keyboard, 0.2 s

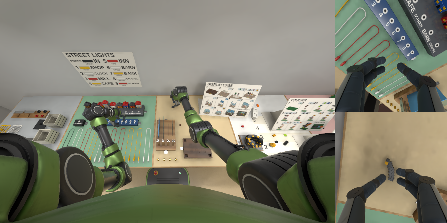R 66 838 589, 2 100 -3, 45 -4 -89, 22, tips 0 -20 146, 12 19 146, -12 19 147. L -339 738 349, 0 100 0, 67 0 74, 24, tips 0 21 146, 12 -20 147, -12 -20 147. Base. Head 0 59. Camera 889, 0 86 51, 100 0 0

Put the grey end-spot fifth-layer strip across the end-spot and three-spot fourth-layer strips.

R> f4
